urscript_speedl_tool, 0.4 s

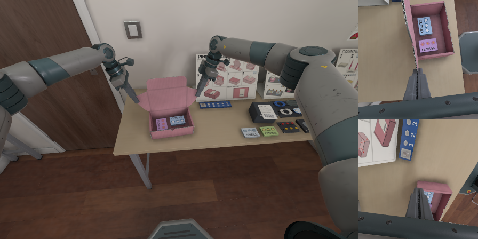R 103 498 636, -28 96 -9, 17 -4 -98, 2. L -226 498 580, 30 95 1, 17 -4 -98, 2. Base. Head -5 48. Camera 658, 0 75 66, 100 0 0

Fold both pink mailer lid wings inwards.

speedl(in_tool([-0.003, 0.019, 0.002, 0.08, 0.01, 0.32]), a=5) # right
rq_move(255) # right
speedl(in_tool([0.002, 0.017, 0.000, 0.10, -0.01, -0.32]), a=5) # left
rq_move(254) # left
set_base([0.000, 0.000, 0.000])
set_head([0.00, 0.00])
